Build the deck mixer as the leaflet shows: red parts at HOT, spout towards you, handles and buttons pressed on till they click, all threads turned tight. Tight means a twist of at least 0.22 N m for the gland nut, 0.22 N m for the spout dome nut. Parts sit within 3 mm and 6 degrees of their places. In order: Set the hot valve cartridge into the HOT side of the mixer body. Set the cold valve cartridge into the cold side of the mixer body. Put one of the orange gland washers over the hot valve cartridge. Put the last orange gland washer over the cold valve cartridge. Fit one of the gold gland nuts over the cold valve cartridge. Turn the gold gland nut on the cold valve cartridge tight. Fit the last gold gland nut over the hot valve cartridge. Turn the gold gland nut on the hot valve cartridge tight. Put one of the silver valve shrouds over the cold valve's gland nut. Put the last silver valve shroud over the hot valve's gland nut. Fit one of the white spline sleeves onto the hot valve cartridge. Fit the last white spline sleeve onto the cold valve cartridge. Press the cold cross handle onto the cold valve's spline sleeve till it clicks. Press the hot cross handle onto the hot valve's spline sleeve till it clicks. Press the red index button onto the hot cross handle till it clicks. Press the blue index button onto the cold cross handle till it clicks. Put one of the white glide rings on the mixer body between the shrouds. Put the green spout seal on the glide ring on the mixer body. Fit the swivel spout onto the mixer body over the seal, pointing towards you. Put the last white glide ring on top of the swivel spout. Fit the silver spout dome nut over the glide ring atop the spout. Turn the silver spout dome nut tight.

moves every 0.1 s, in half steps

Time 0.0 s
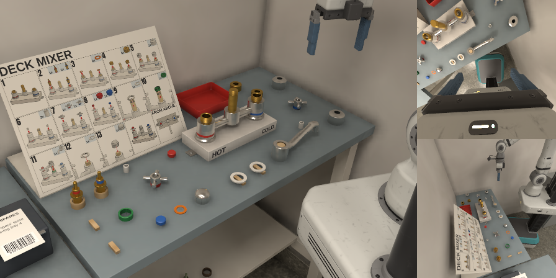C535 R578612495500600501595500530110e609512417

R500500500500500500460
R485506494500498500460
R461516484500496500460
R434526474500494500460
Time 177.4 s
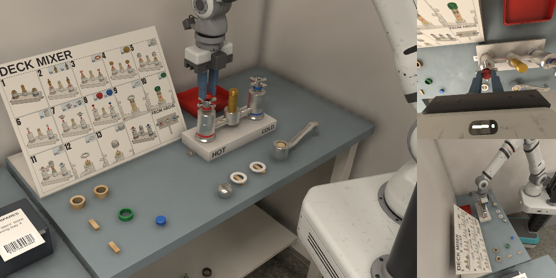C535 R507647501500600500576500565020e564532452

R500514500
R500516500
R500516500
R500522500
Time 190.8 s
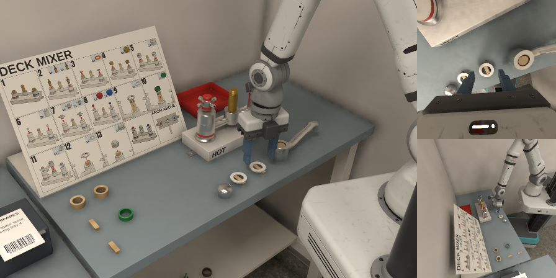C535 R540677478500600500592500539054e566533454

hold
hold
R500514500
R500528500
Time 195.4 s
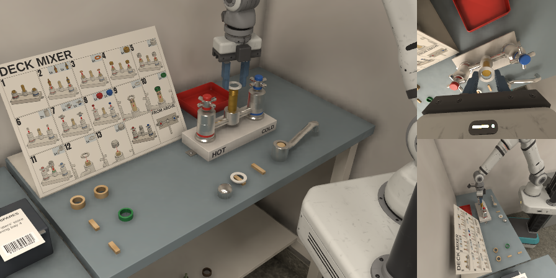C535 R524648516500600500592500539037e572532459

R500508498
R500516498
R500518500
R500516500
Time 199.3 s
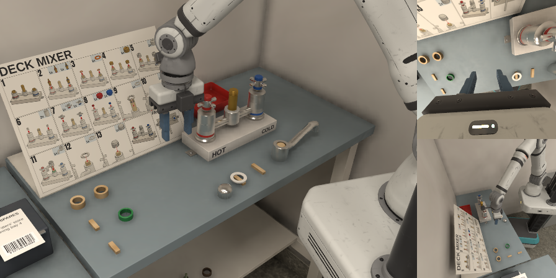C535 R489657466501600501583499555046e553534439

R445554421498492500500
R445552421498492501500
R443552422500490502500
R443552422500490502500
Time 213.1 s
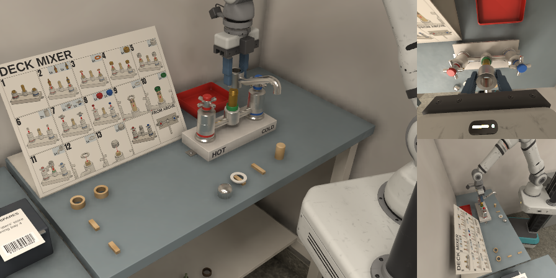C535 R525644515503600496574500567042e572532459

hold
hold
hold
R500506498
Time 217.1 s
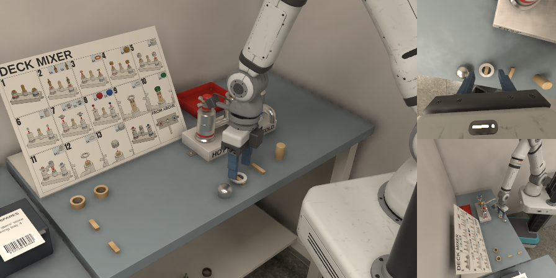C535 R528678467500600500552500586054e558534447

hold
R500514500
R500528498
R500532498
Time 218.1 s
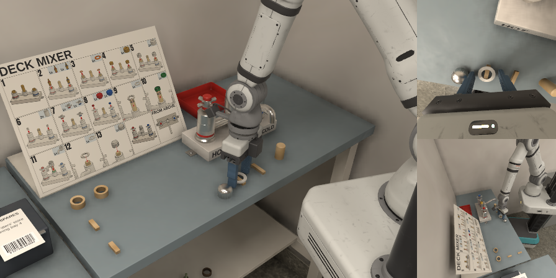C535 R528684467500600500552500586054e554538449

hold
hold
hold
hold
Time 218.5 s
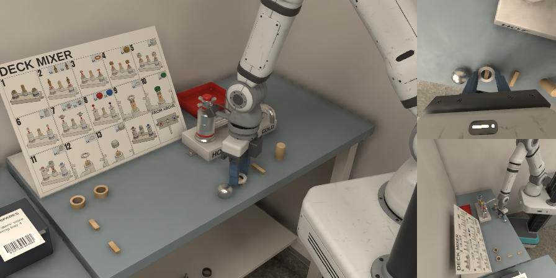C535 R528684467500600500552500586038e554538449

hold
hold
R500498500500500500492
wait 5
R501482506
R499464514
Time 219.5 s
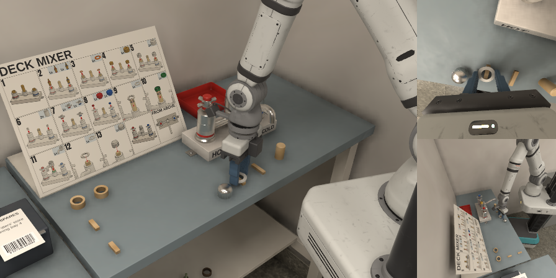C535 R528683467500600500552500586037e555537449

R499448531
R497442547
R494432565
R494426573
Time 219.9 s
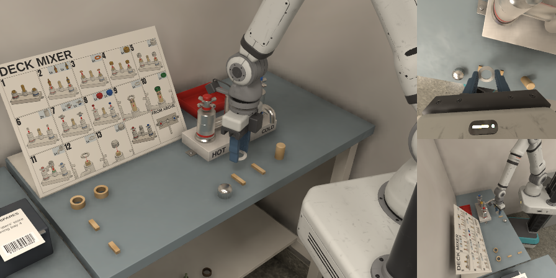C535 R527670477500600500552500586037e564531448

R493422577
R493422577
R493424577500500500500
R494428581
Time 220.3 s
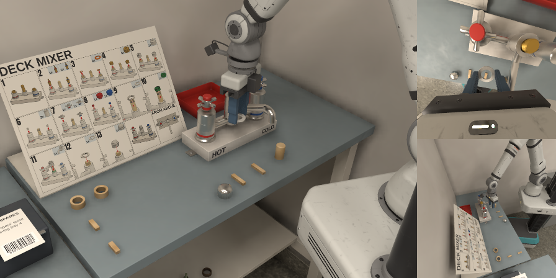C535 R526654493500600500552500586037e572527449

R493444587
R493464589
R493488581
R496504567
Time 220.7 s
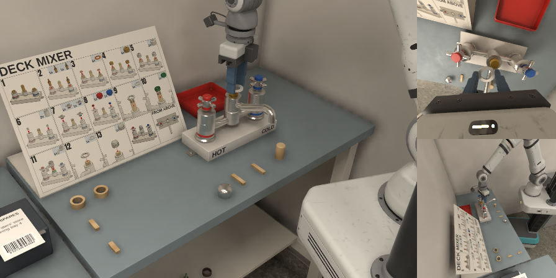C535 R525646509500600500552500585037e573530456

R499512539
R499512514
hold
hold
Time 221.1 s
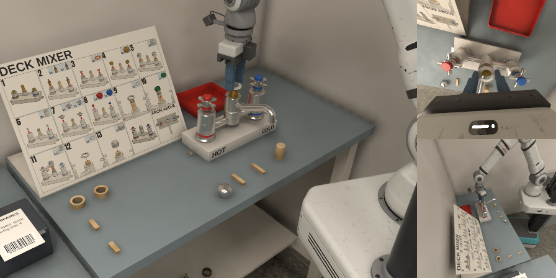C535 R525648516500600500552500585037e572532459

hold
R500508498
R500514498
R500516498
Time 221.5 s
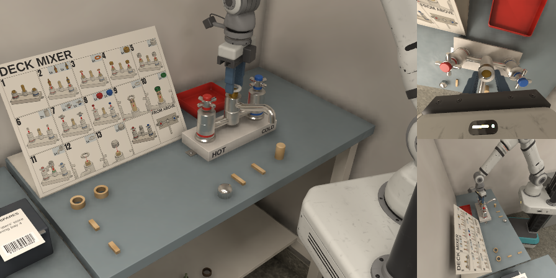C535 R525650515500600500552500585037e571533460

R500516500
R500520500
R500524500
R500516500
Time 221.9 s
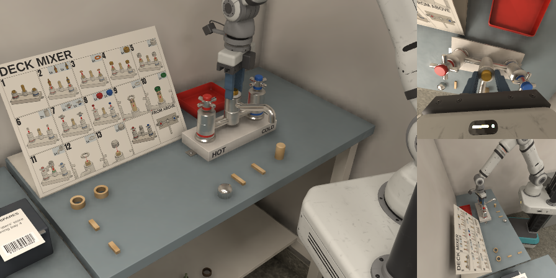C535 R525653515500600500552500585037e570534461

hold
hold
R500504498500500500510
R500504498500500500509
hold
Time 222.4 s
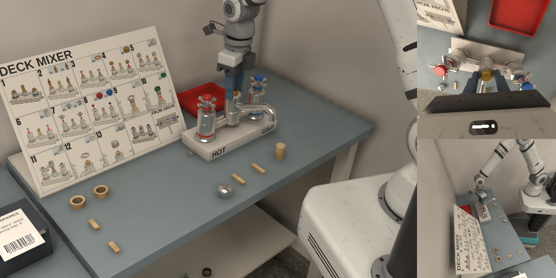C535 R525654515500600501552499585037e570534461

hold
hold
hold
hold
hold
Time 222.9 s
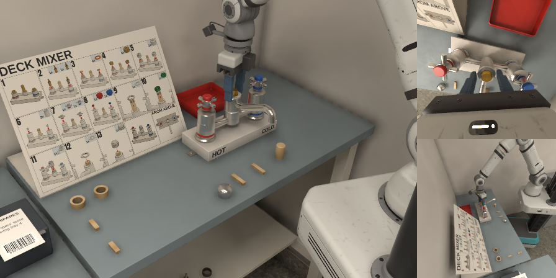C535 R525654515500600500552500585046e570534461

R500474500
R500450492500502500500
R497446460500506500500
R493462426498510500500
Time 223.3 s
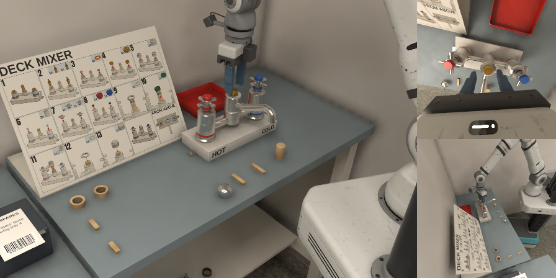C535 R525648514500600500553500585046e572530457

R490480405500512500500
R492496397500512500500
R492520397500512500500
R492542405498514500500
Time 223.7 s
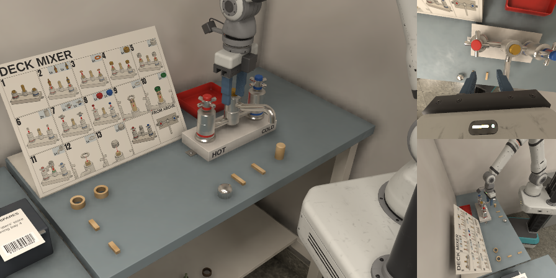C535 R523645494500600501560499580046e574525445

R493560412498514500500
R494566416500514500500
R493568418500512500500
R493570418500512500500
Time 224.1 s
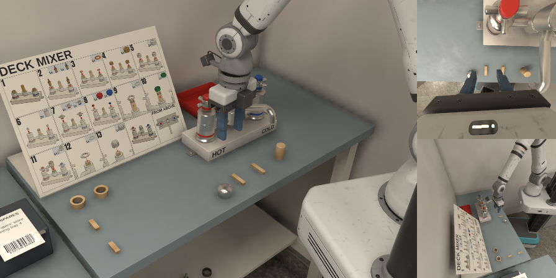C535 R521659473500600501568499573046e567526442

R493568420500512500500
R494564422500512502500
R495554435498510501500
R496542450498508500500
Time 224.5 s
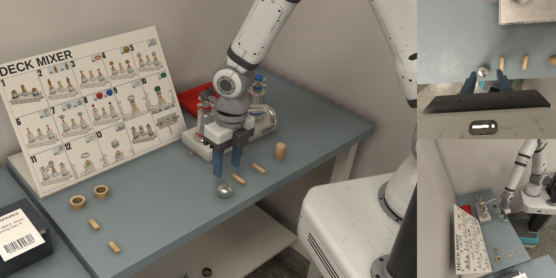C535 R519671459500600501574500568046e558531439

R497524470
hold
hold
hold
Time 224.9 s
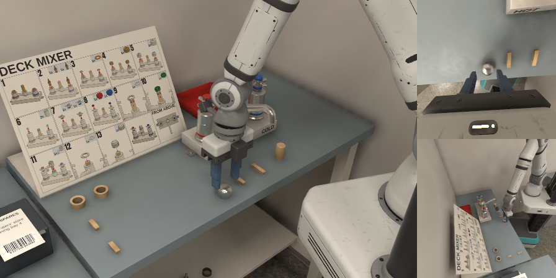C535 R519676454500600500575500566046e555533438

R501514502
R501526502
R501536502
R500536502
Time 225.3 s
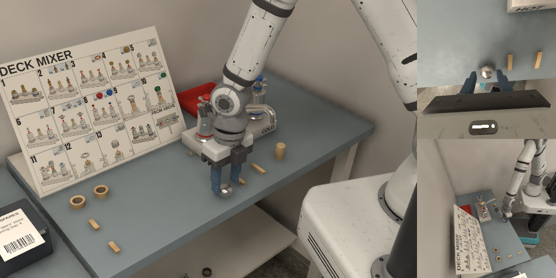C535 R519680454500600500575500566046e551536440

R502528500
R500516500
R500506500
R500502500
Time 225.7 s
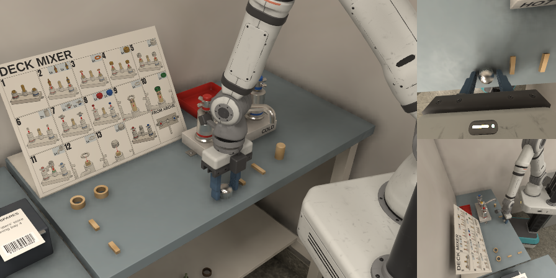C535 R519684454500600500575500566046e548539441

hold
hold
R500500500500500500482
hold
hold
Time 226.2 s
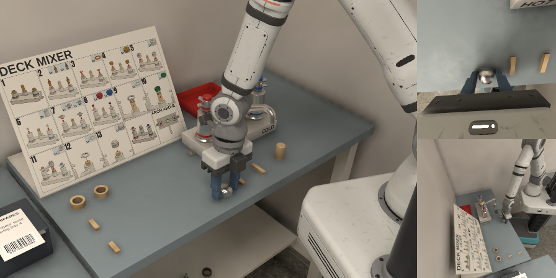C535 R519685454500600500575500566043e548539441

hold
hold
hold
R500500498500500500493
R500500498500500500504
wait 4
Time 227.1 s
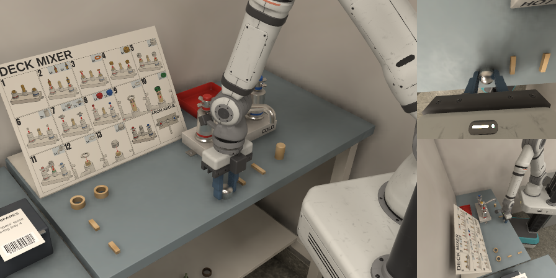C535 R519685454500600500575500566033e548539441

R501482506500494500500
R502462517500486500500
R504448534500474502500
R504442552500464502500
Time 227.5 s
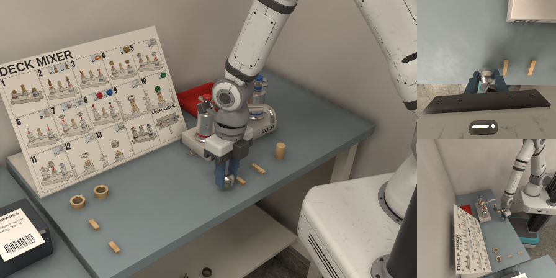C535 R520677459500600499566501575033e554535441

R503436571500454500500
R505430580500448500500
R507426582502446500500
R506426584502446500500
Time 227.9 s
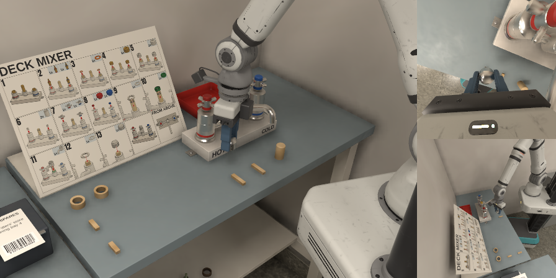C535 R521662476499600500534500594033e565529444

R506428584500446500500
R506428584500446500500
R506428584500446500500
R506434586502444500500
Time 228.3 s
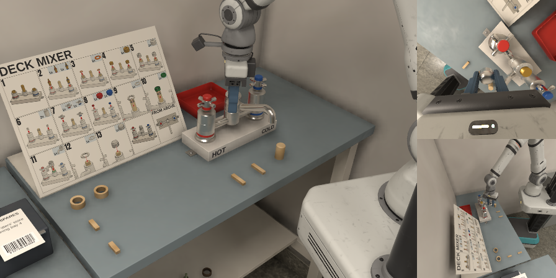C535 R522649491500600499500501600033e573526447

R506460592502446500500
R507490597500448500500
R507508588500456500500
R506512569502466500500
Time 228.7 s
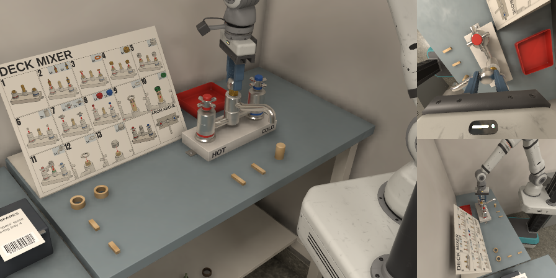C535 R524645512500600499462501592033e573529455

R503512538502480500500
R501510513
R500506502
hold
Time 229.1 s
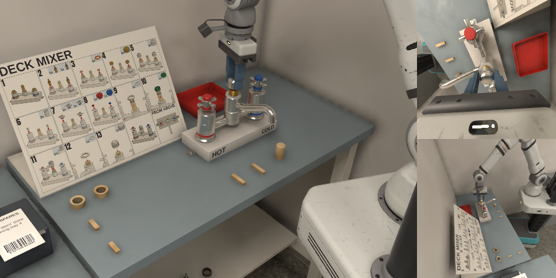C535 R524646516500600500456500590033e572532459

hold
R500508498
R499514498
R499516498
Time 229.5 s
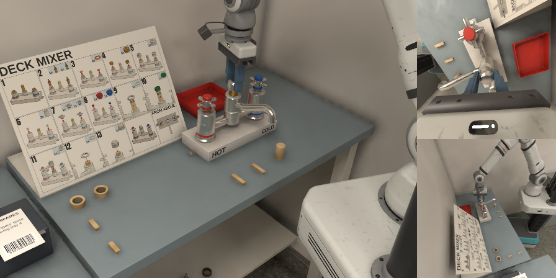C535 R524648515500600500456500590033e572532459

R500514500
R502512500
R500512500
R500508500
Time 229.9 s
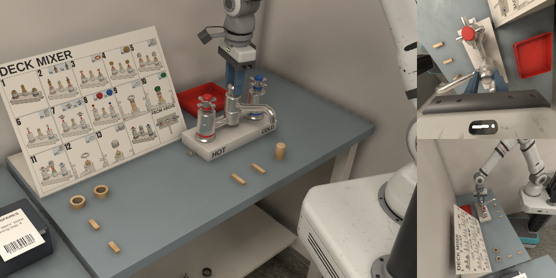C535 R524651515500600500456500590033e571533460

hold
hold
R500504500500542500500
R500506500500586498500
R500506500500606498500
